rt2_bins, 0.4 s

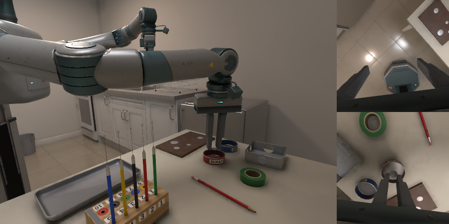R 773 -378 903, 1 14 -99, -100 9 0, 19. L 618 52 1131, 0 0 -100, 0 -100 0, 128. Camera 539 -898 1142, 17 96 -22, 98 -18 -3

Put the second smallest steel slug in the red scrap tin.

0 128 128 128 128 128 128 229 128 128 128 128 128 128 0
